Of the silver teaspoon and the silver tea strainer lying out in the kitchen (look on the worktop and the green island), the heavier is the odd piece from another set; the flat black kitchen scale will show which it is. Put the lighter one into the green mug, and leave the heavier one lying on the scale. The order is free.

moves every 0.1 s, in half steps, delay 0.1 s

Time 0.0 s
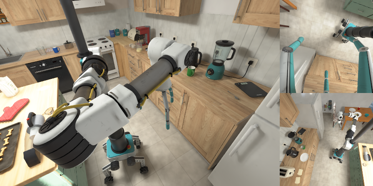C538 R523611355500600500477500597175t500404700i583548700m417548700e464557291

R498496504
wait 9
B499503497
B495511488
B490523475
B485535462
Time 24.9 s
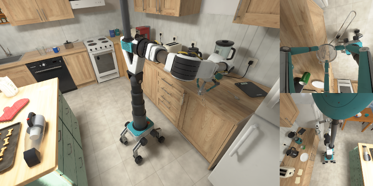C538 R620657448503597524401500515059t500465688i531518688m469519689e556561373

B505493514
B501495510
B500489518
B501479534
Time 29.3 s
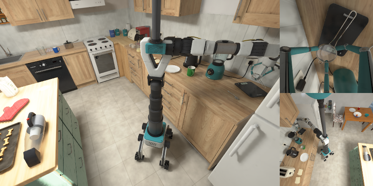C538 R755664494502597524401500510059t500465688i531519687m469519689e670577440

hold
hold
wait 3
R494494497
hold
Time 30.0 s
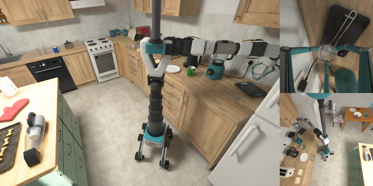C538 R755664493503597524401500510059t500465688i531519687m469519689e670577440

hold
hold
hold
R496512498500502502500
R500530498500504502500
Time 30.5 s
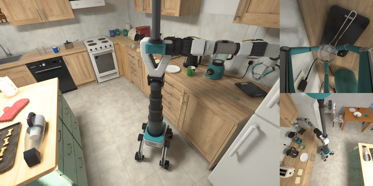C538 R755664493503597524401500510059t500465688i531519687m469519689e670577440

R502552498500508500500
R504566500500510500500
R504566502500510500500
R502558502500508500500
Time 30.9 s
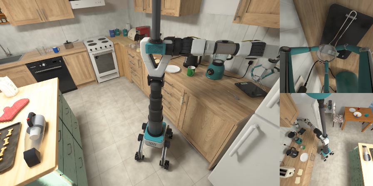C538 R757672493503597524401500514059t500465688i531519687m469519689e671580444

R500546504
R496534504t500504500i491496498m510497498
R494522503t500501500i497499500m503499500
Rt500500501i500500501m500500501
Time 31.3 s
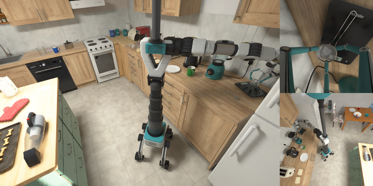C538 R758680494503597524401499517059t500465688i531519687m469519689e672583448

Rt500499504i501501504m499501504
Rt500498507i501501507m499501507
Rt500497509i501501509m499501509
Rt500493506i505503507m495502506
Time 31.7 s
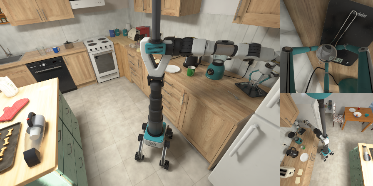C538 R758681494504597524401500517065t500462694i534520694m467520695e672584448

Rt500490504i508504504m492504503
hold
Rt500495500m495502500
Rt500498500i502501500
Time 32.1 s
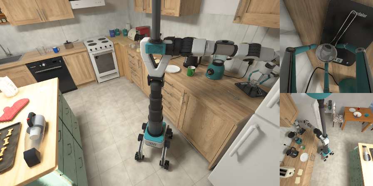C538 R758681494504597524401500517083t500452700i541524699m459524700e672584448

hold
hold
hold
hold
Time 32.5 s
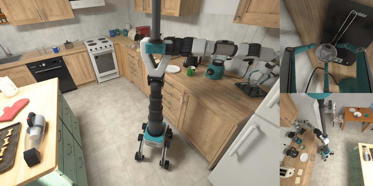C538 R758681494504597524401500517086t500451700i542525699m457524699e672584448

hold
R492478495
R491458491
R486430483
R476412476498500500500t500503500i498498500m503499500
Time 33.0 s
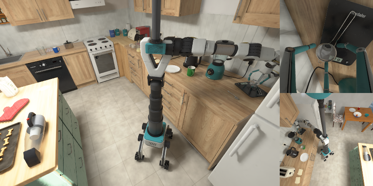C538 R758678493504597524401500517086t500451700i542525699m457524699e671581445

R447410472494496501500t500508496i493495495m507496495
R417418473490492501500t500512485i490494485m510494485e476458412
R389442475488488501500t500512478i490494477m510494477e470462408
R374468477486486501500t500512474i490494475m510494475e466472413
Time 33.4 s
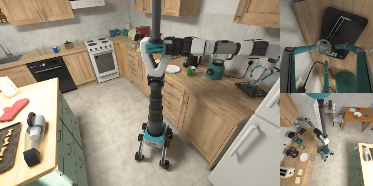C538 R750666490503598521401500515062t500462689i532518688m468518689e667573431

R364492478484484503500t500511483i491495484m509495484
R362512478484484503500t500510491i491495492m509495492
R364528478484484503500t500509498i494497498m507496498
R369540475484484501500t500505500i495497500
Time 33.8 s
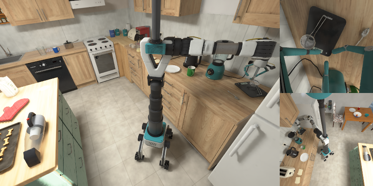C538 R730664486502599513400501507034t500477667i520511668m480512668e661568418

R373552475486486501500t500505500i496498500m504498500
R379558472486486501500t500502499i497498499m503498499
R389558473488488503500t500502500i498499500m502499500e486488481
R402554478490490503500t500502499i497499499m502499499e491494487
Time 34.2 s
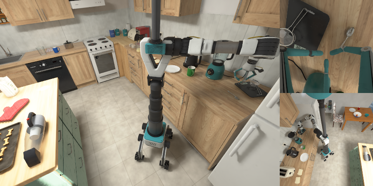C538 R711673481501600505400501499023t500482667i516509667m485509667e657563413

R422542483492492503500t500500501i500500501m500500501e495500492
R441530487494494501500
R463518493496496500500
hold
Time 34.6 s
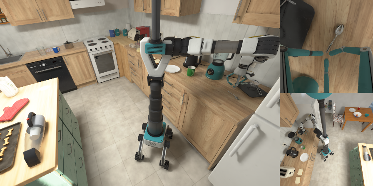C538 R699680478500600501400500494022t500483668i515509668m485509668e656563411

hold
hold
hold
hold
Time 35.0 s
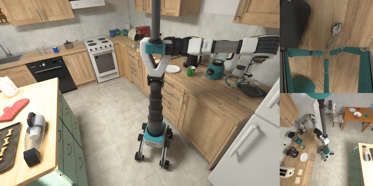C538 R697681478500600500400500494022t500483668i515509668m485509668e656563411

hold
hold
R500498502
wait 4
R496510496500498500500
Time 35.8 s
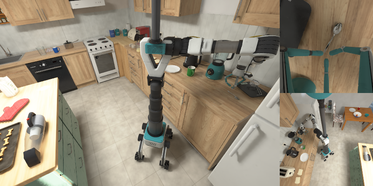C538 R698681478500600500400500494022t500483668i515509668m485509668e657563412

R495524490500496500500
R494544482500494500500
R496556480500492500500
R496558480500492500500
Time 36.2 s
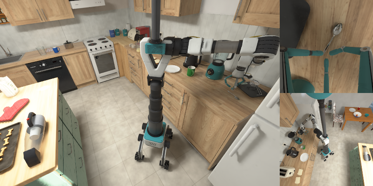C538 R697685477500600500400500492022t500483668i515509668m485509668e657564413

R497554486
R497546492
R496538496
R496524498
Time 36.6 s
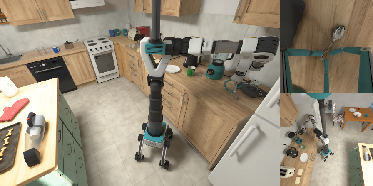C538 R697694474500600500401500489022t500483668i515509668m485509668e659565415

hold
hold
hold
hold
R498496500t500503500i497498500m503498500
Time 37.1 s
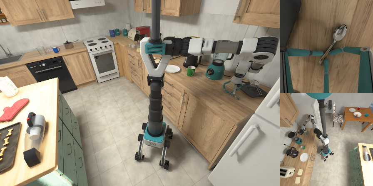C538 R697696474500600500401500489022t500483668i515509668m485509668e660566416

Rt500505500i495497500m505497500
Rt500505500
Rt500505500i495497500m505497500
Rt500505500i495497500m505497500
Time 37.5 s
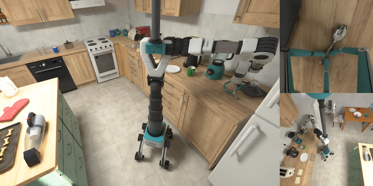C538 R697696474500600500401500489011t500488668i510506668m490506668e660566416

Rt500500499i500500499m505497500
Rt500499499i501500499m505497499
R496498500m505496499
Rt500504499i496497499m502498498
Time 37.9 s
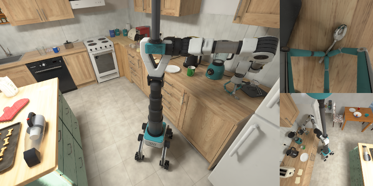C538 R697696474500600500401500489007t500487667i509505667m495504668e660566416

Rt500506498i494496497m503497497
hold
Ri496498498
Rt500505498i496497498m504496497
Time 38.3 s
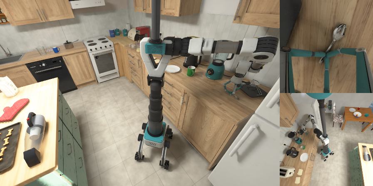C538 R697696474500600500401500489002t500490667i506503666m496504667e660566416

Ri495497498
Rt500506497i494497497m505495496
hold
Rt500507496i493496496m507495495
R498496500
R498488500t500508495i492495495m508494494e497508494
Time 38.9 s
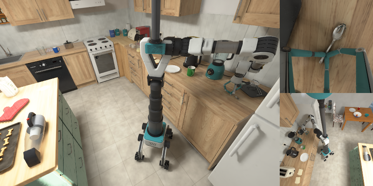C538 R697696474500600500401500489002t500490666i506504666m496504667e660566416

R498476500t500509495i491494495m509493494
R498464500
R498456500t500510494i490494494m510492493
R508442503t500509495i491495495m508493494
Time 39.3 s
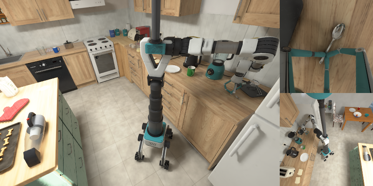C538 R697693474500600500401500489001t500490667i506503666m496504666e658565414

R523432508t500507496i493496496m507495495
R560440515m507495496
R594456520
R621478526
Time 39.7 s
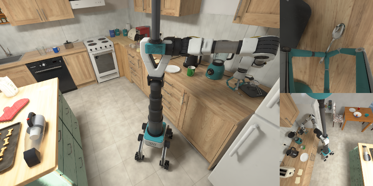C538 R703684475500600500401500489001t500490667i506503666m496504666e658564414

R631494529498502500500
R625506527
R611512527
R586512521
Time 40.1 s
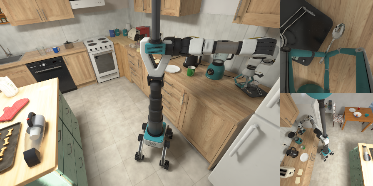C538 R723683479499600500401499490001t500490667i506503666m496504666e665571426

R562508515t500508496i492495496m508494495
R535504509t500507496i493496496m507495495
R516500503
Rm507495496
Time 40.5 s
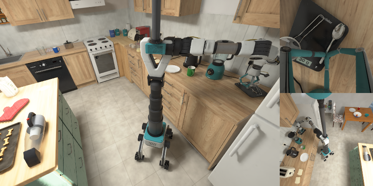C538 R733685482499600499401499490001t500490667i506503666m496504666e668574432

hold
R496496498502500498500
hold
hold
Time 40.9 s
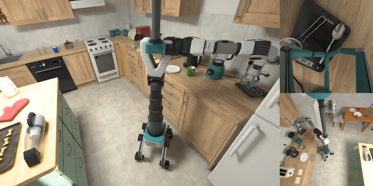C538 R734685482500600500401500490001t500490667i506503666m496504666e668574432

hold
R496508500
R496520500
R496530500
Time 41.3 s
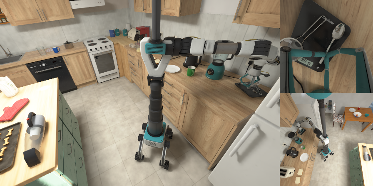C538 R734686482500600500401500490001t500490667i506503666m496504666e668574432

R496532498
R496524498
hold
hold
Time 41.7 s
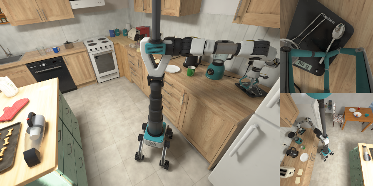C538 R734691482500600500401500490001t500490667i506503666m496504666e669575434

hold
hold
hold
hold
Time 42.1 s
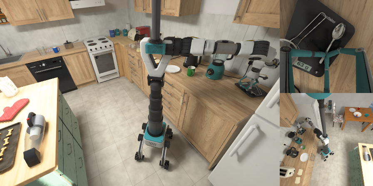C538 R734691482500600500401500490001t500490667i505503666m496504666e669575434

R494496499
hold
hold
hold
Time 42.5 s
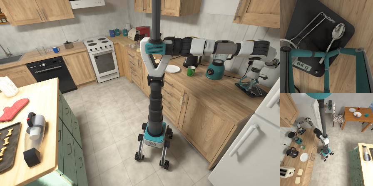C538 R733691482500600500401500490001t500490667i506503666m496504666e669575434

hold
Rt500504497i497498497m502497497
Rt500497500i504503500m495502500
Rt500493501i509505501m489505501
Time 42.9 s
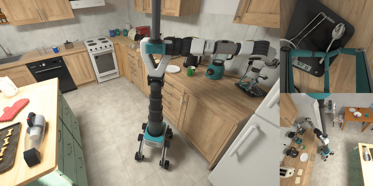C538 R733691482500600500401500490002t500490666i506503666m496504666e669575434

Rt500492501i509505502
Rt500495501m493503501
hold
hold
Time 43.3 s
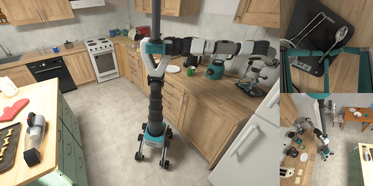C538 R733691482500600500401500490022t500482667i515508667m485509668e669575434

hold
R496490498
R496482498
R496476498
R496478500
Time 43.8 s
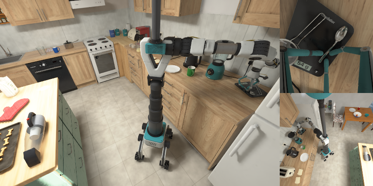C538 R733690481500600500401500490022t500482668i515508667m485509668e668575433

R496484500
R496490500
hold
hold
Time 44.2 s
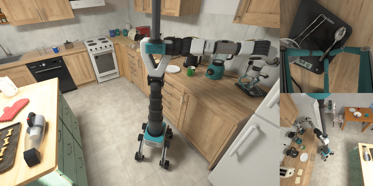C538 R733688482500600500401500490022t500482668i515508667m485509668e668574433

hold
R492502501500506500500
R490510503498510500500
R490516503498510500500
R492520503500508500500
R494514501
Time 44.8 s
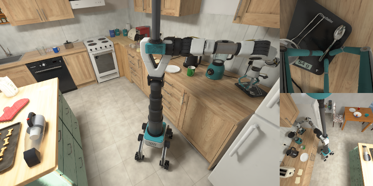C538 R733690482500600500400500494022t500482668i515508667m485509668e668575434

hold
hold
hold
hold
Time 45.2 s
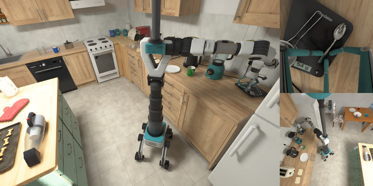C538 R732692482500600500400500495022t500482668i515508667m485509668e669575434

Rt500505500i496498500m504498500
hold
Rt500505500i496498500m504498500
Rt500505500i496498500m504498500
Rt500505500i496498500m504498500
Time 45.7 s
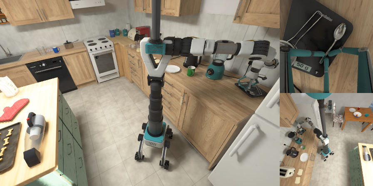C538 R732692482500600500400500495011t500488668i510506667m489507668e669575434

Rt500499500i496498501m504497500
Rt500499499i496497500m505496499
Ri496497500m505496499
Ri496497499m505497499
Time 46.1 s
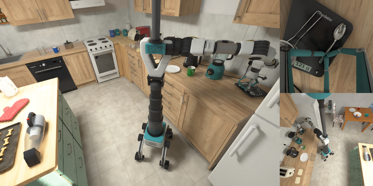C538 R732692482500600500400500495006t500487668i506504668m494504668e669575434

Rt500503498i498498498m502498498
Rt500507496i494496495m506496495
Rt500508495i492495494m508495493
Rt500504498i496497497m504497496
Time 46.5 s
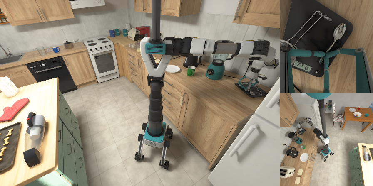C538 R733692482500600500400500495002t500490666i505503667m495504667e669575434

Rt500503499m504497497
Rt500504499i495496497m505496496
Ri494496497m506496496
Rt500505498i493496496m507495495
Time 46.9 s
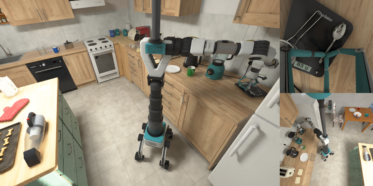C538 R733692482500600500400500495002t500490666i505503667m495504667e669575434

hold
Rt500507497i492495495m508494494
R496492500t500507496i491494494m509494493
R496482498
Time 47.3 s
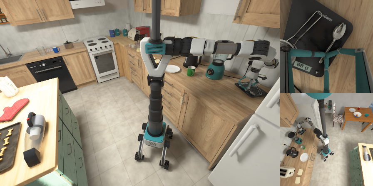C538 R732692482500600500400500495002t500490666i504503667m495504667e669575434

R496470498t500509495i490493493m511493492
R496460500
R492448501e497500486
R488432497
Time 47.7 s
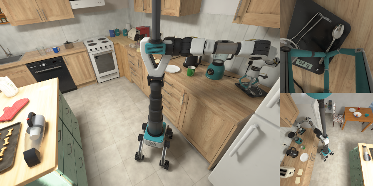C538 R732687482500600500400500495001t500491665i504503667m496504667e668574432

R469420493
R442412483500498500500
R416412475e461464423
R397412471498496502500e453462416
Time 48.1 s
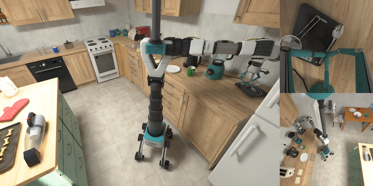C538 R726675480500600500400500495001t500491665i504503667m496504667e663569422

R395416471
R401424472498496502500
R418436477
R436450481
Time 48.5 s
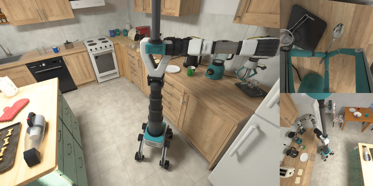C538 R711663476500600500400500493001t500491665i504503667m496504667e655563410

R457466488500498502500
hold
hold
hold
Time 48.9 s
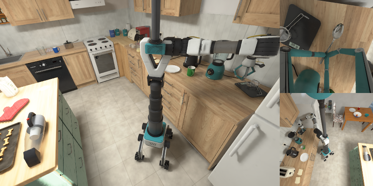C538 R706659475500600500400500492001t500491665i504503667m496504667e652561407

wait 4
R498498502
hold
hold
B500503500
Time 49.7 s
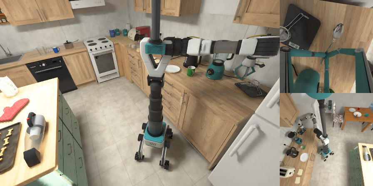C538 R706659475499600500400499492001t500491665i504503667m496504667e653561407

B499511502
B497523504
R490492503500500498500 B495537505
B493548507
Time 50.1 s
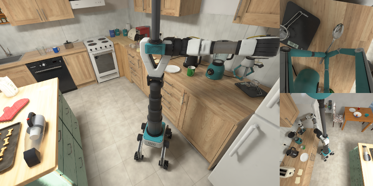C538 R702660477499600500400499491001t500491665i504503667m496504667e645560409

B492557508
B491563509
B491567510
B490567511
